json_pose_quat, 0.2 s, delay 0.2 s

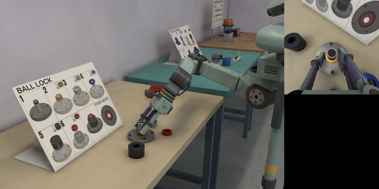R 508 448 902, 33 52 -79, 84 -54 0, 40. Base. Camera -257 1260 1423, 65 -69 -32, -73 -69 0
{"arm": {"position": [0.508, 0.448, 0.902], "rotation": [0.157, -0.829, -0.455, -0.285], "gripper": 0.040}, "base": [0.000, 0.000, 0.000]}

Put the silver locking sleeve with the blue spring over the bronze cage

{"arm": {"position": [0.508, 0.449, 0.909], "rotation": [0.157, -0.829, -0.455, -0.284], "gripper": 0.052}}
